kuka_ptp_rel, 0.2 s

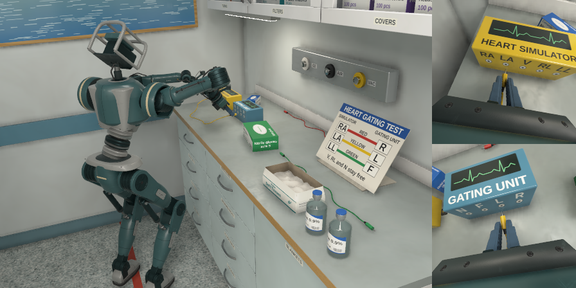R joints -22 114 14 132 -120 70 104, 423 -398 59, 49 -38 -78, -65 -76 -4, 11. L joints 87 -2 -85 53 -112 51 18, 665 -120 60, 56 -41 -72, -65 -76 -7, 11. Torso joints 319. Base. Camera -1329 -1348 722, 79 48 -39, 50 -87 -6

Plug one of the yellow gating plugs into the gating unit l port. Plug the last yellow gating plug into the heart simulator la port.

R: GRIP(0.0)
L: PTP_REL {A1 -0.16, A2 -1.01, A3 0.24, A4 -2.16, A5 0.57, A6 -0.39, A7 -1.43}
L: GRIP(0.3)
